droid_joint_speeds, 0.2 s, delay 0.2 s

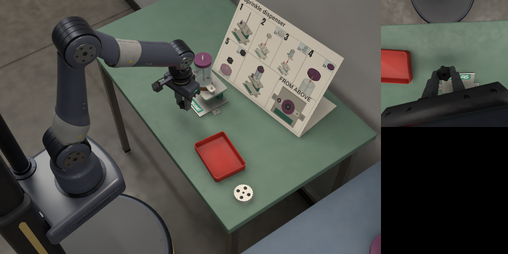R joints 11 24 98 0 59 -17, 442 -76 102, -1 0 -100, -9 100 0, 26. Torso joints 426. Camera -182 -878 1361, 37 46 -81, 73 -68 -5

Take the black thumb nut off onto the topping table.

[0.04, 0.24, 0.19, 0.00, -0.43, 0.35, 0.99, 0.000]
